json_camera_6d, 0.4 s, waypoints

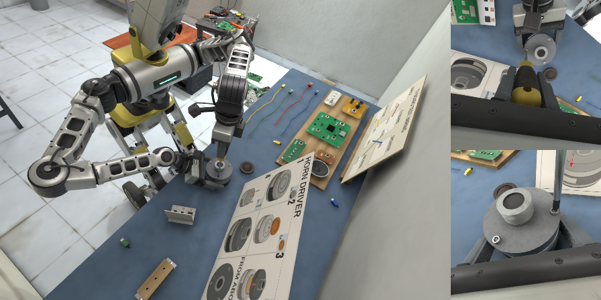R -24 86 881, 81 31 50, 9 77 -63, 92. L -7 -3 711, -11 63 76, 27 -72 64, 32. Base. Camera 1538, 10 -63 -77
{"right": {"position": [-0.024, 0.086, 0.881], "rotation": [0.580, -0.552, -0.599, 0.091, 0.774, -0.626], "gripper": 0.092}, "left": {"position": [-0.007, -0.003, 0.711], "rotation": [-0.956, -0.279, 0.094, 0.273, -0.721, 0.637], "gripper": 0.032}, "base": [0.000, 0.000, 0.000]}

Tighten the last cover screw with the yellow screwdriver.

{"right": {"position": [-0.024, 0.086, 0.881], "rotation": [0.580, -0.553, -0.598, 0.091, 0.774, -0.627], "gripper": 0.082}, "left": {"position": [-0.008, -0.003, 0.714], "rotation": [-0.897, 0.274, -0.347, -0.431, -0.723, 0.541], "gripper": 0.018}, "base": [0.000, 0.000, 0.000]}
